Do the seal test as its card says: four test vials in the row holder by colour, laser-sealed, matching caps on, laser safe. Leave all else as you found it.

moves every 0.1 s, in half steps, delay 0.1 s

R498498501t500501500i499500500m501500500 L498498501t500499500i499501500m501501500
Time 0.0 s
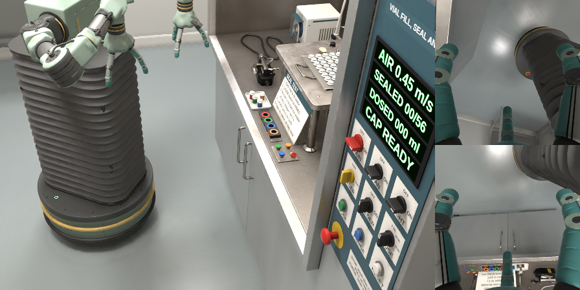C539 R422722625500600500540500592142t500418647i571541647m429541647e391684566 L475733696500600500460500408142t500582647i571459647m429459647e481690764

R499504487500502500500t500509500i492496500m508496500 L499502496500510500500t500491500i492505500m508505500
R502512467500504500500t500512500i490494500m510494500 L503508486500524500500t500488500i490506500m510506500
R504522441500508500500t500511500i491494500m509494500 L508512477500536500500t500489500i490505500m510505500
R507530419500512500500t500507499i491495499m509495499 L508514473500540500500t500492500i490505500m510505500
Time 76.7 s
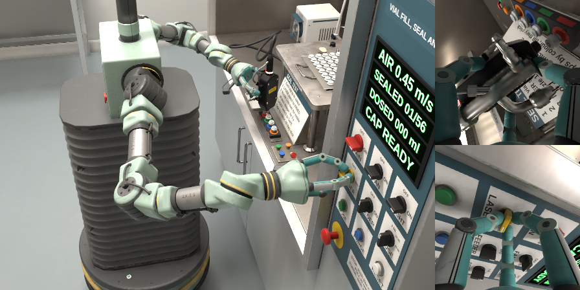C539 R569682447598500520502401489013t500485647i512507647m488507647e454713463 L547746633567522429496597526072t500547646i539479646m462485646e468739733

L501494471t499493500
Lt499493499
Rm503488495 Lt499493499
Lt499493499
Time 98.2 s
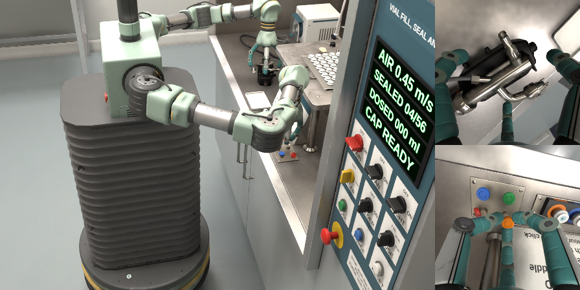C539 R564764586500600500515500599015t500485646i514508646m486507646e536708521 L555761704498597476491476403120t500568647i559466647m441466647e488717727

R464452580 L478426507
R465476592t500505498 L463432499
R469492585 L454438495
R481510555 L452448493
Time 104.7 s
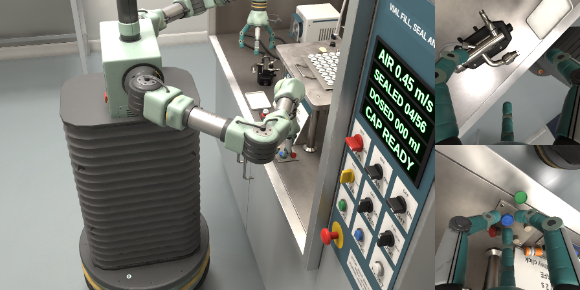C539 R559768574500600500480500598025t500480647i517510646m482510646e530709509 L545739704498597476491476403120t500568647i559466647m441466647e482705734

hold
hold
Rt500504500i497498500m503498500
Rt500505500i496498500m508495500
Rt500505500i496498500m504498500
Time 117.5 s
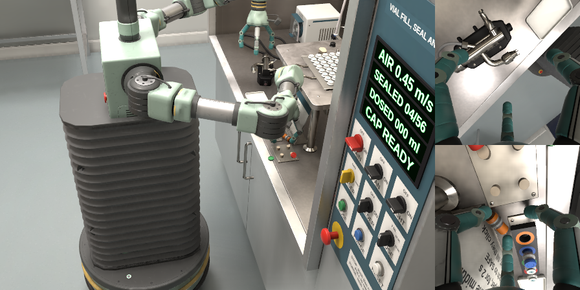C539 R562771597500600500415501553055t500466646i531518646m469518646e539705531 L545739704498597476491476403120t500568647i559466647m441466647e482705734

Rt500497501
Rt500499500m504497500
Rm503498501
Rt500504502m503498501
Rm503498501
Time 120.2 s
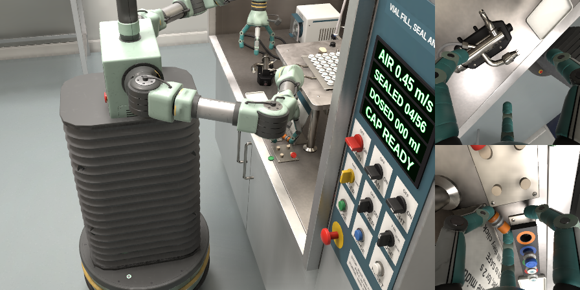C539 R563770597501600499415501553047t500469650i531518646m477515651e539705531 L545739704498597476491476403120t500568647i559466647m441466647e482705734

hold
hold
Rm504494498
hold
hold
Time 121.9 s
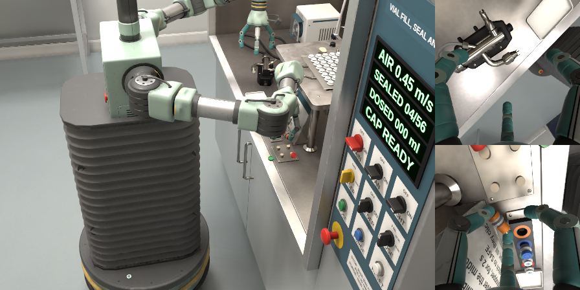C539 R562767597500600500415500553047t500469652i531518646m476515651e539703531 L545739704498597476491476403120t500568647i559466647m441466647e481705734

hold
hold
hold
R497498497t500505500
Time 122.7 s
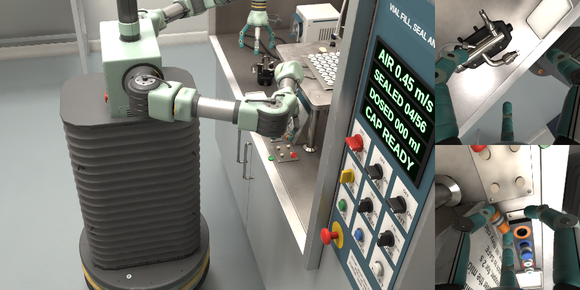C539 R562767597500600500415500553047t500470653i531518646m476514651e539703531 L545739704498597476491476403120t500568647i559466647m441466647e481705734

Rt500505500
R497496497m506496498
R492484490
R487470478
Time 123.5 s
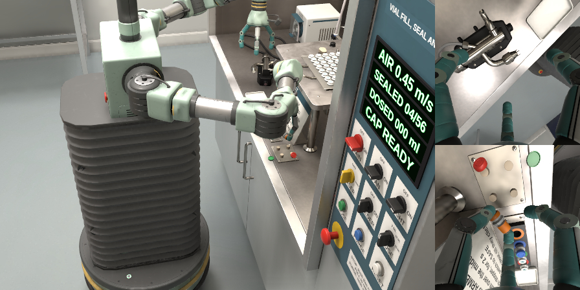C539 R560762592500600500415500553046t500470654i531518646m477516651e537700523 L545739704498597476491476403120t500568647i559466647m441466647e481705734

R497498386
R497498386m504495499
R496498388t500505500
R498500397
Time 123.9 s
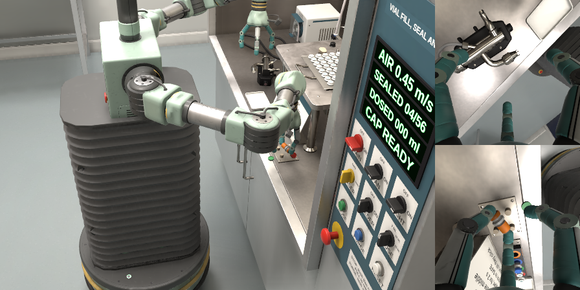C539 R559762570500600500415500553047t500471655i531518646m476516651e529699506 L545739704498597476491476403120t500568647i559466647m441466647e481705734

R504516425
R512530460
R514536485
R511528497
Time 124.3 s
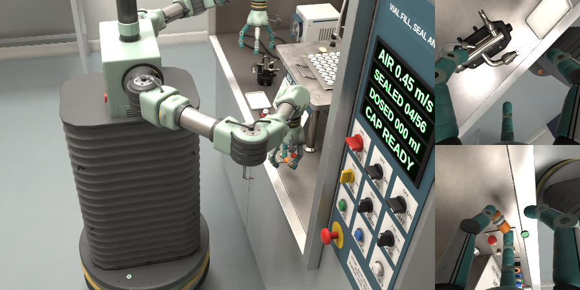C539 R560764555500600500415500553047t500471656i531518646m476516652e522700496 L545739704498597476491476403120t500568647i559466647m441466647e482705734

R504522501
R500518502t500504500
hold
R498504500
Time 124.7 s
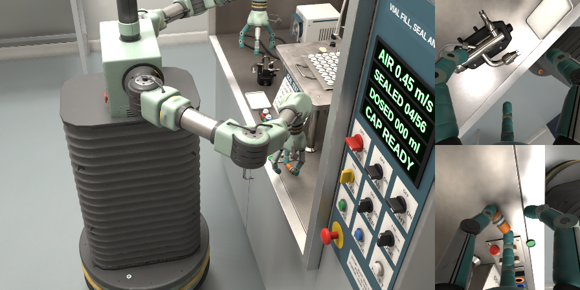C539 R561769555500600500415500553047t500471656i531518646m476516652e522703497 L545740704498597476491476403120t500568647i559466647m441466647e482705734

Rt500505499m505494498
Rt500505500
hold
Rt500506500
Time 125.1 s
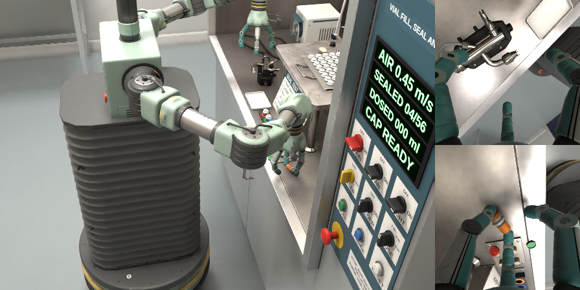C539 R561770555500600500415500553046t500471656i531518646m477516651e522703497 L545739704498597476491476403120t500568647i559466647m441466647e482705734

Rt500496500m495503501
Rm496501500
Rm496500499
Rt500496499m496500499
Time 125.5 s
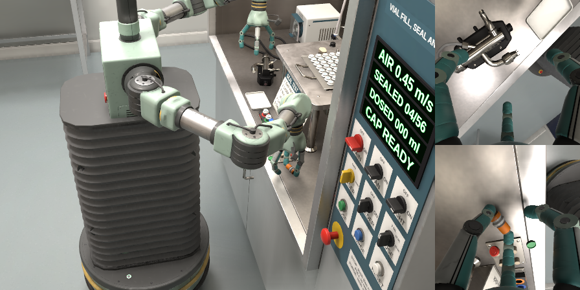C539 R561770555500600500415500553049t500470657i531518646m474517652e522703497 L545739704498597476491476403120t500568647i559466647m441466647e482705734

Rm497501499
Rt500496499m497502499
Rt500496499m497502499
Rt500496499
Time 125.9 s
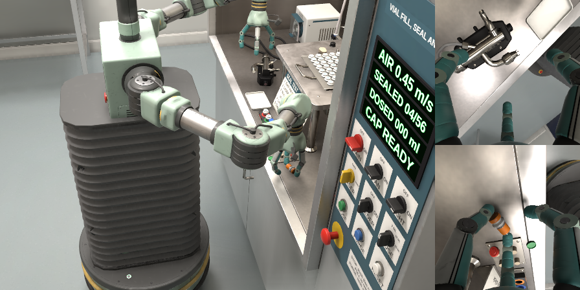C539 R561770555500600500415500553053t500467655i531518646m470518650e522703497 L545739704498597476491476403120t500568647i559466647m441466647e482705734

Rt500496499
Rt500496499
Rt500496499m500501500
Rt500496499m499501499
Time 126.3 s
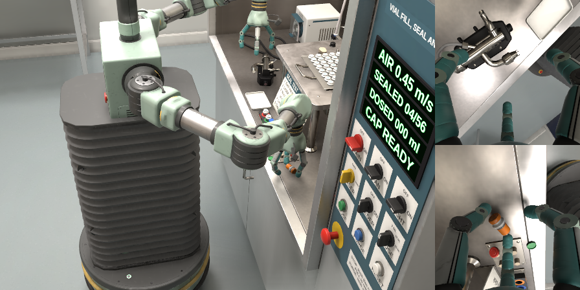C539 R561770555500600500415500553058t500463654i531518646m468519650e522703497 L545739704498597476491476403120t500568647i559466647m441466647e482705734

Rt500496499m497501499
Rt500497499
Rt500497499m497501499
Rt500497499
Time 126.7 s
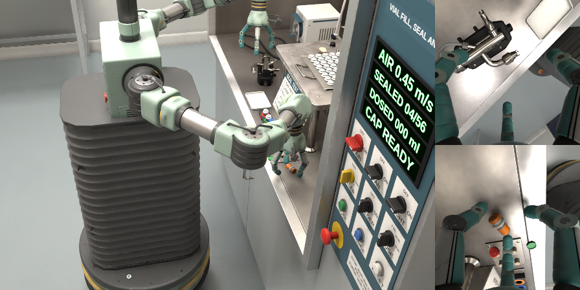C539 R561770555500600500415500553063t500458653i531518646m466520649e522703497 L545739704498597476491476403120t500568647i559466647m441466647e482705734

Rt500497499m499500499
R498498501t500497498m500500498
Rt500497498m501499499
Rt500498498
Rt500501499
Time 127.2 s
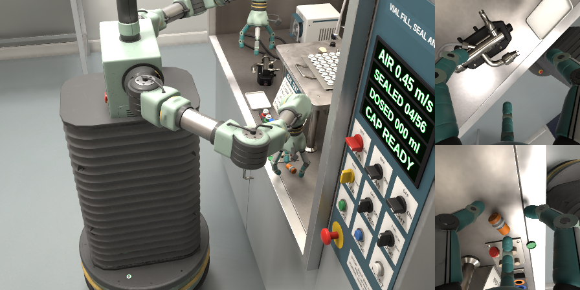C539 R561770555500600500415500553066t500453650i531518646m465520647e522703497 L545739704498597476491476403120t500568647i559466647m441466647e482705734

Rt500503499
R498492500t500504499
R498474500t500504499
R498454500t500504498
R498446500t500503498
R498450500
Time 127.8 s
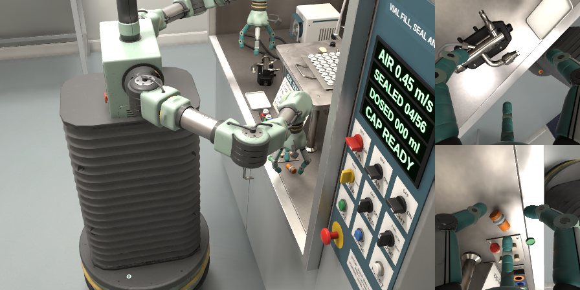C539 R561768555500600500415500553063t500458648i531518646m466520647e522701497 L545739704498597476491476403120t500568647i559466647m441466647e482705734

R498466500
hold
hold
hold
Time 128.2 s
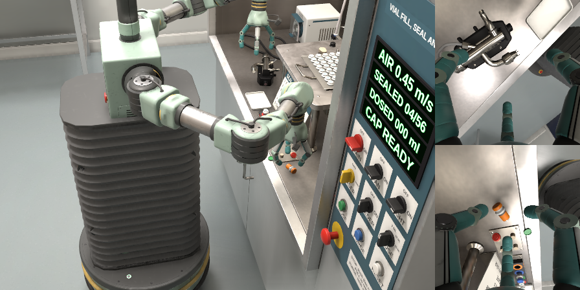C539 R561760555500600500415500553061t500460647i531518646m466520647e522698497 L545739704498597476491476403120t500568647i559466647m441466647e482705734

R501496496507512504500t500504500i497498501m504498500
R504494493514526510500t500512500i491495501m511494500
R506492491517536514500t500512500i491495500m511494500
R506494491517538514500t500507500i495497500m505497500
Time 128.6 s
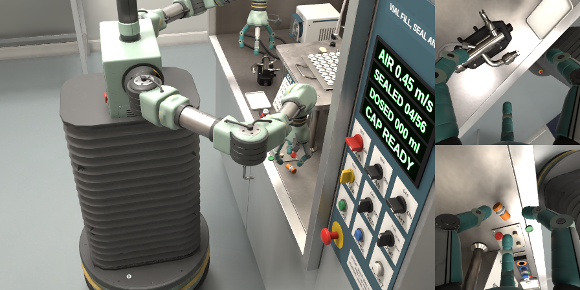C539 R562760555497600505421494561047t500468647i526515647m472516647e521699496 L545739704498597476491476403120t500568647i559466647m441466647e482705734

R506494491517538514500t500505500i497498500m505497500
R506494491517538516500t500503499i495497498m505497498
R506494491518536519500t500502500i499500500m503499500
R506496491518534521500t500501500
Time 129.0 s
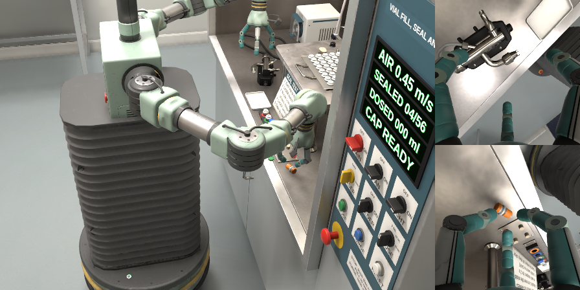C539 R563759554489598518439479577033t500474646i520512646m479512646e519702494 L545739704498597476491476403120t500568647i559466647m441466647e482705734

R506498491516534520500
R506498491516534520500i501500500
R506500491515534522500
R506500491515534524500
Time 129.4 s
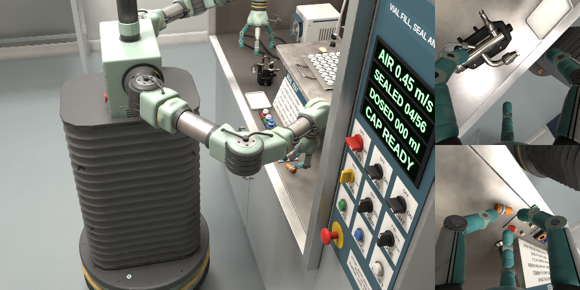C539 R565759553482594530458466584034t500475646i521513647m479513647e518704493 L545739704498597476491476403120t500568647i559466647m441466647e482705734

R506500493514532526500
R506498493514532528500
R506498493514532528500
R506498491512532528500
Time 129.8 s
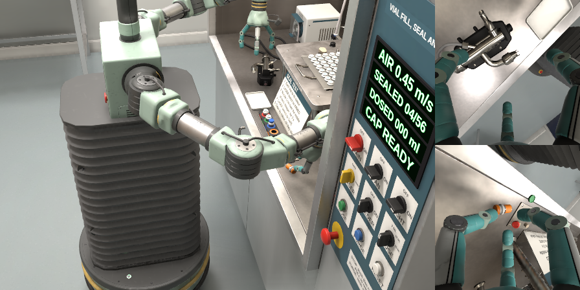C539 R566759551474586544487451586034t500475646i522512647m479513647e518707493 L545739704498597476491476403120t500568647i559466647m441466647e482705734

R504500493511528529500
R504500493509528531500
R506500493509528531500
R506502491509528533500
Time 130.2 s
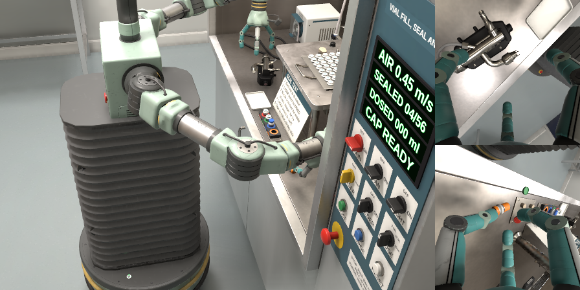C539 R567759550468578554510446583034t500475646i522512647m479513647e519710494 L545739704498597476491476403120t500568647i559466647m441466647e482705734

R506504493509526533500
R504508493508524535500
R504514493506524534500
R504518493506524536500
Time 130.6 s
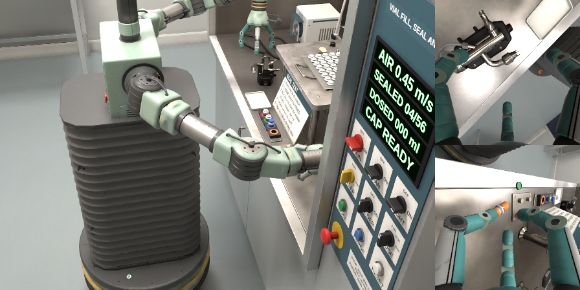C539 R569760549462565565539447576034t500475646i522512647m479513647e521712497 L545739704498597476491476403120t500568647i559466647m441466647e482705734

R506520493504524536500
R503520495504522534500
R501514496503514523500
hold
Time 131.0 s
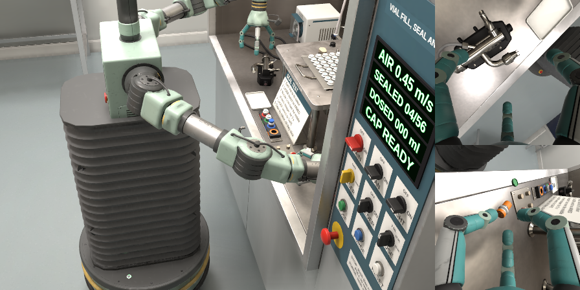C539 R570764548459554573560456567034t500475646i522512647m479513647e525716502 L545739704498597476491476403120t500568647i559466647m441466647e482705734

hold
hold
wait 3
R495496503
hold
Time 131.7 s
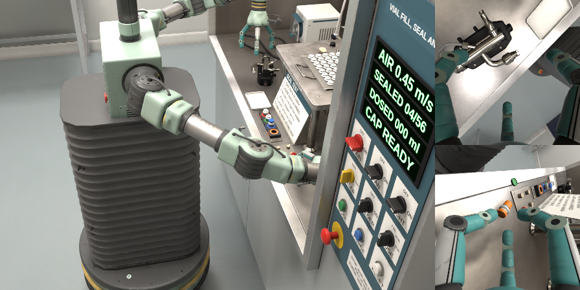C539 R570764547458553574562458566034t500475646i522512647m479513647e526717504 L545739704498597476491476403120t500568647i559466647m441466647e481705734

hold
hold
R486508515
R479518528
R476520533
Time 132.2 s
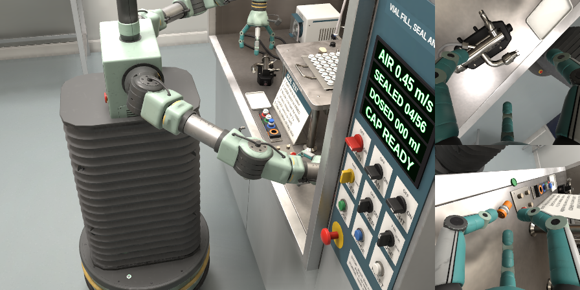C539 R570765548458553574562458566034t500475646i522512647m479513647e525718504 L545739704498597476491476403120t500568647i559466647m441466647e481705734

R481516528
R484514525
R487512521
R490506514
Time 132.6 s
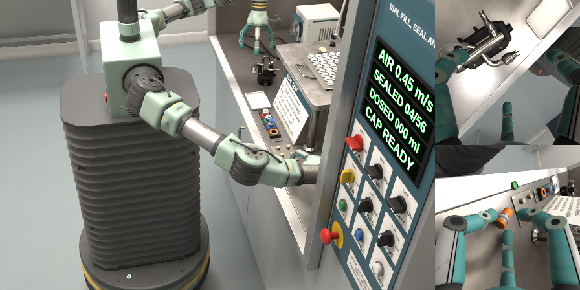C539 R566769554458553573562458566034t500475646i522512647m479513647e523721501 L545739704498597476491476403120t500568647i559466647m441466647e482705734

R494500507
hold
hold
Rt500505501i497498501m503498501
Rt500505500m505497499
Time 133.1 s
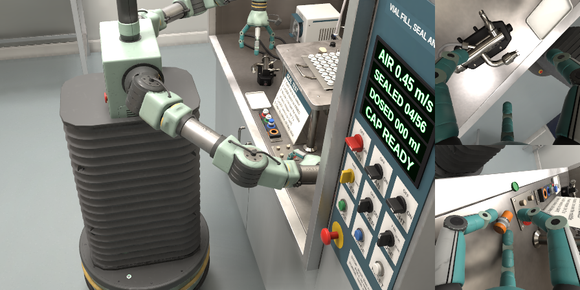C539 R565770556458553574562458566034t500475646i522512647m479513647e522722501 L545739704498597476491476403120t500568647i559466647m441466647e482705734

Rt500505501m505496499
Rt500506500i497498501m506496498
Rt500506499i496498500m505497498
Rt500507499i496498500m506496498
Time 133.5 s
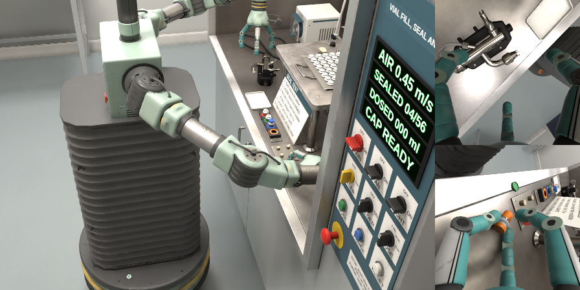C539 R565770556458553574562458566024t500481648i519510648m484510647e522722501 L545739704498597476491476403120t500568647i559466647m441466647e482705734

Ri495497499
Rt500505500i496498499
hold
hold
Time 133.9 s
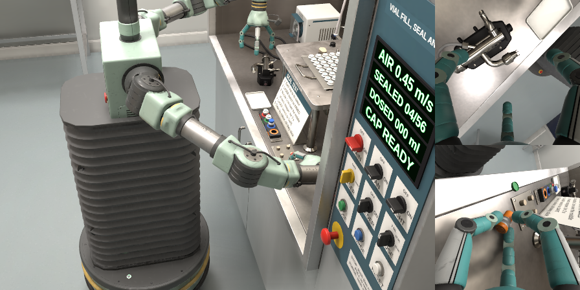C539 R565770556458553574562458566018t500483648i513508647m485511647e522722501 L545739704498597476491476403120t500568647i559466647m441466647e482705734

hold
R496472499495500497500
R496450501489498493500
R494436509484496490500
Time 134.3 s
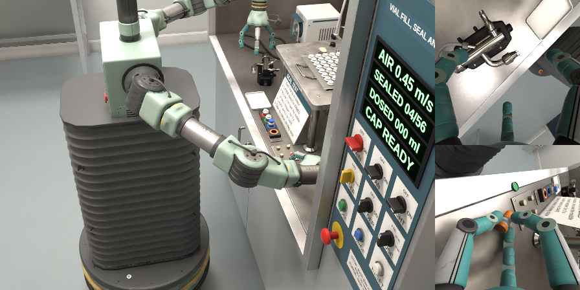C539 R565769555458554573562458566017t500484649i512507647m485511647e522721500 L545739704498597476491476403120t500568647i559466647m441466647e482705734

R489444520479494487500
R481456535471492483500
R477470546468492480500
R473478553466492477500
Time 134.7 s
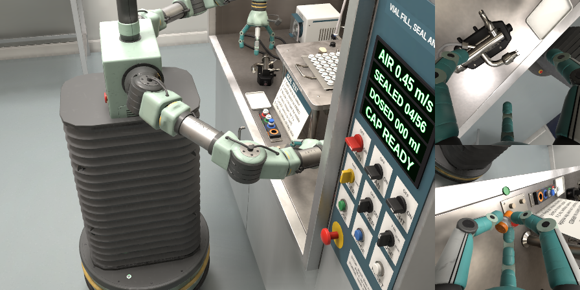C539 R564759558461566564556462574017t500484649i512507647m485511647e521714496 L545739704498597476491476403120t500568647i559466647m441466647e482705734

R472482555464492477500
R472482557465492475500
R473484559465492475500e527464531
R476486558467492476500
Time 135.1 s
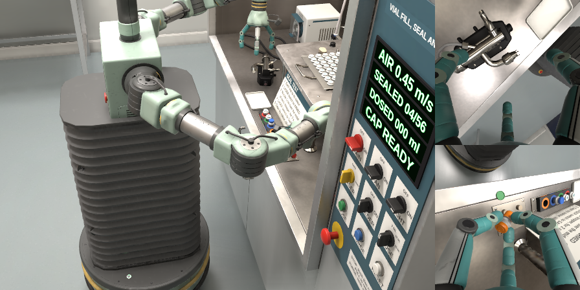C539 R560757566468582547548471583017t500484649i512507647m485511647e522709497 L545739704498597476491476403120t500568647i559466647m441466647e482705734

R478488558467492476500
R478490558467492476500
R480492559467492474500
R482492557467492474500
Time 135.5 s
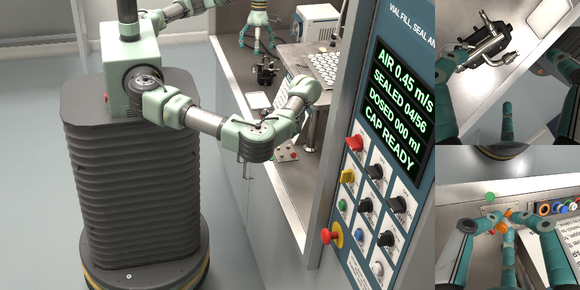C539 R556755578482595524539485591017t500484649i512507647m485511647e528702505 L545739704498597476491476403120t500568647i559466647m441466647e482705734

R482494557467492474500
R484494560468492472500
R485496560468492472500
R490498559468490470500
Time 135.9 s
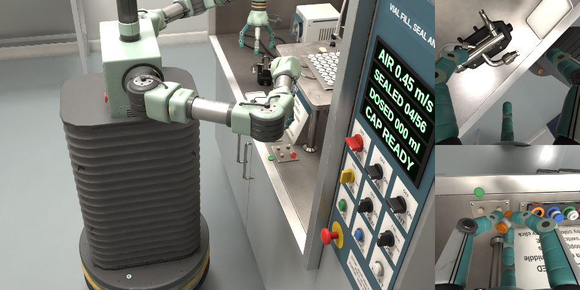C539 R554755587496600505534497594017t500484649i512507647m485511647e535696519 L545739704498597476491476403120t500568647i559466647m441466647e482705734

R490500557470492472500
R491504555470492470500
R491508553472492471500
R492518543477494466500
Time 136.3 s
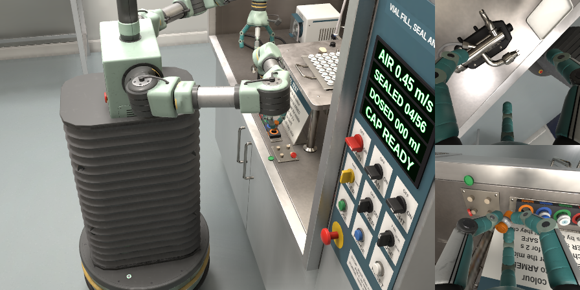C539 R552755599517597483529512595017t500484649i512507647m485511647e540689539 L545739704498597476491476403120t500568647i559466647m441466647e482705734

R492526533486496464500e505508575
R494530523492498463500e506536553
R496528518496498466500e506556543
R495518511 Le505504495
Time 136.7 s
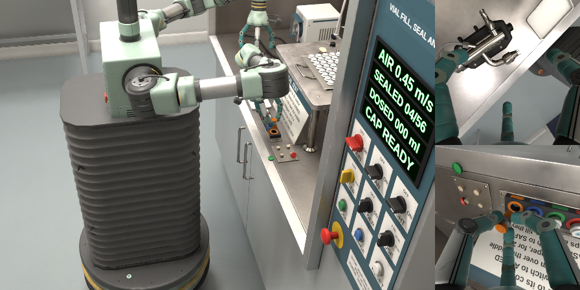C539 R552760606539588473529516594017t500484649i512507647m485511647e541689555 L545740704498597476491476403120t500568647i559466647m441466647e482705734

R495508505500500490500
hold
hold
hold
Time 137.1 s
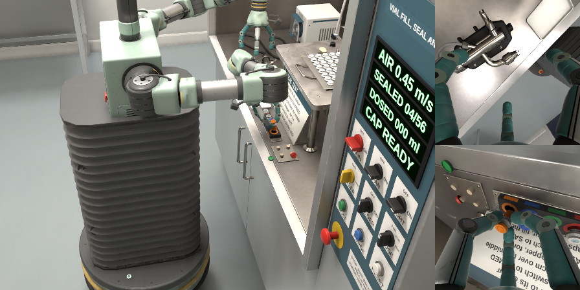C539 R552762608547584472531514594017t500484649i512507647m485511647e542694558 L545740704498597476491476403120t500568647i559466647m441466647e482706734

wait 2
R501498496
R501498494
R501498494
hold
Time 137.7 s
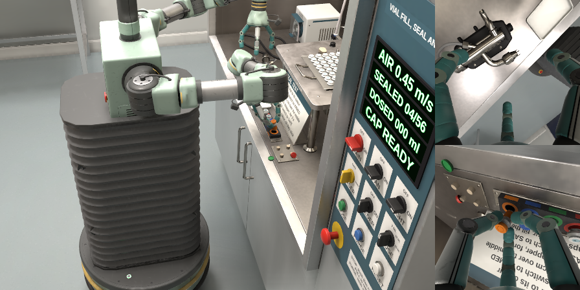C539 R552762607547584472531514594017t500484649i512507647m485511647e542694558 L545740704498597476491476403120t500568647i559466647m441466647e482706734

hold
hold
R499500498497500497500
R497504497490500491500
R497506497488500489500
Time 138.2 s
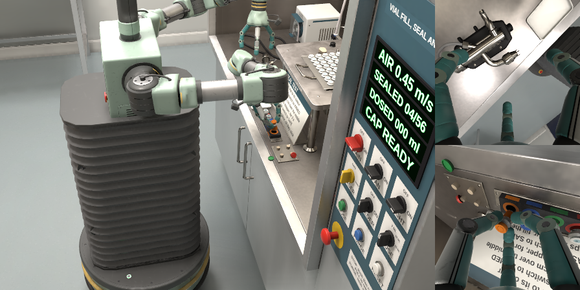C539 R552762607547583472531514594017t500484649i512507647m485511647e542694558 L545739704498597476491476403120t500568647i559466647m441466647e482706734

R497506497492500492500
R497506495
R499506498
R499506498
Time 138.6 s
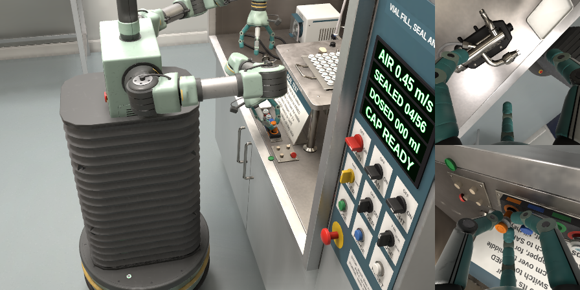C539 R552764607552579467532518593017t500484649i512507647m485511647e541694563 L545740704498597476491476403120t500568647i559466647m441466647e482706734

R497502497
R495500497
R493500496
R495502497500500502500e500516498
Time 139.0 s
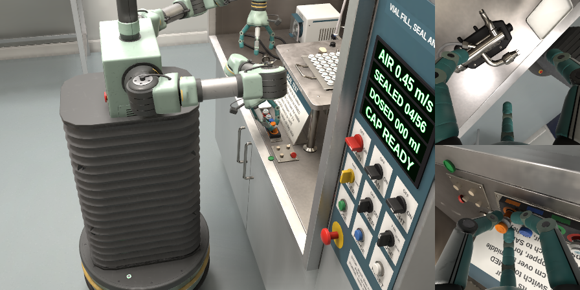C539 R552764607552579467532518593017t500484649i512507647m485511647e541694563 L545739704498597476491476403120t500568647i559466647m441466647e482706734

R499504498499500506500
R502504499497500512500
R506504499498500516500
R508506500497500520500
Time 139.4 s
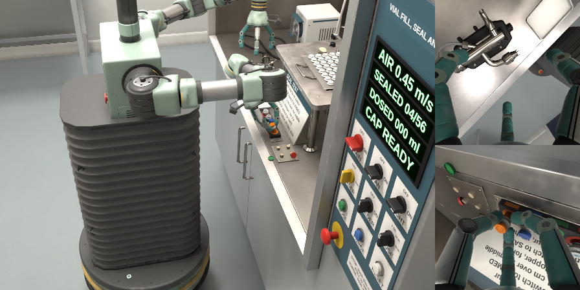C539 R551765606549580466531520593017t500483649i512507647m485511647e541696562 L545739704498597476491476403120t500568647i559466647m441466647e482706734

R499498498500500498500
hold
hold
hold
